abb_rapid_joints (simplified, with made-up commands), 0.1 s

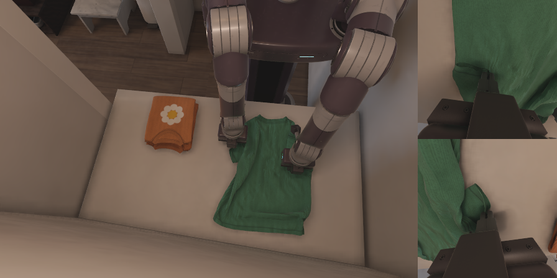R joints -11 33 53 87 -1 6 12, 372 -128 14, 1 0 -100, 0 -100 0, 3. L joints -16 57 13 97 0 13 16, 435 83 18, 0 0 -100, 0 -100 0, 3. Torso joints 767. Base. Camera 677 -88 916, -32 -14 -94, -15 98 -9
T_ROB_R: MoveAbsJ [-11.1,33.0,52.7,87.3,-0.8,6.5,11.6], v10, fine, tool0;
T_ROB_R: g_MoveTo 3.3;
T_ROB_L: MoveAbsJ [-15.8,57.5,12.9,96.7,0.1,12.9,15.9], v10, fine, tool0;
T_ROB_L: g_MoveTo 3.4;
Set_torso [767.4];
Set_base [0.0,0.0,0.0];

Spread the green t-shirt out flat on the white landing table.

T_ROB_R: MoveAbsJ [-11.1,33.4,52.8,87.1,-0.7,6.4,11.5], v20, fine, tool0;
T_ROB_R: g_MoveTo 4.4;
T_ROB_L: MoveAbsJ [-15.8,57.6,12.8,96.5,0.1,13.1,15.9], v10, fine, tool0;
T_ROB_L: g_MoveTo 4.7;
Set_base [-0.1,0.0,0.0];
